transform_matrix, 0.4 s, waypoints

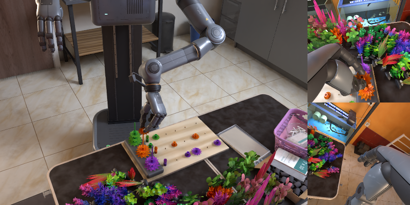R 501 -235 514, 0 0 -100, 100 0 0, 96, tips 17 -13 122, 29 106 123, 6 107 125, -18 107 121. L 568 40 172, 15 -43 -89, -81 -57 14, 1, tips 16 -33 123, 24 -57 125, 6 -45 68, -13 -42 61. Camera 1417 -81 929, -79 14 -60, 15 99 3
right matrix: 0.000 1.000 -0.001 0.501 1.000 0.000 0.000 -0.235 0.000 -0.001 -1.000 0.514; gripper: 0.096; thumb: 0.017 -0.013 0.122; index: 0.029 0.106 0.123; middle: 0.006 0.107 0.125; ring: -0.018 0.107 0.121
left matrix: 0.561 -0.814 0.152 0.568 -0.702 -0.565 -0.433 0.040 0.438 0.137 -0.888 0.172; gripper: 0.001; thumb: 0.016 -0.033 0.123; index: 0.024 -0.057 0.125; middle: 0.006 -0.045 0.068; ring: -0.013 -0.042 0.061

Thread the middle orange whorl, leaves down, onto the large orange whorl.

right matrix: 0.000 1.000 -0.001 0.500 1.000 0.000 0.000 -0.234 0.000 -0.001 -1.000 0.515
left matrix: 0.560 -0.814 0.155 0.570 -0.701 -0.566 -0.434 0.037 0.441 0.134 -0.888 0.162; gripper: 0.000; thumb: 0.018 -0.038 0.122; index: 0.023 -0.053 0.124
